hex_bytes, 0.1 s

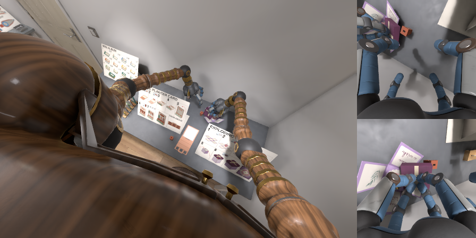R 274 963 557, -46 88 11, -20 -23 95, 10, tips 0 -15 179, 14 0 179, 0 15 179, -15 0 179. L 136 907 641, 34 93 -16, -77 17 -62, 116, tips 0 68 179, 68 0 179, 0 -68 179, -67 0 179. Camera 1026, 0 89 45, 100 0 0

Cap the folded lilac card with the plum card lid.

8078047F2800800800FFF800800800800800800800800800800800800800800800800800800676800800800800800800800800800800800800
